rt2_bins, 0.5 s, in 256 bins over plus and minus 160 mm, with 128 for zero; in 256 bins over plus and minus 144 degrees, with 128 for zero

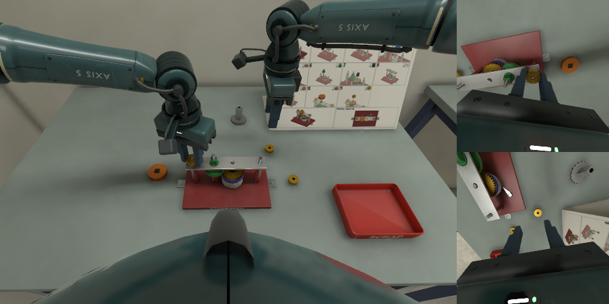R 525 -106 154, 0 0 -100, 100 1 0, 46. L 423 85 112, 0 0 -100, 38 93 0, 26. Base. Head 0 50. Camera 106 0 511, 64 0 -76, 0 -100 0

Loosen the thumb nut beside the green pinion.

0 128 128 128 128 128 128 149 128 128 128 128 128 183 217 128 128 128 128 128
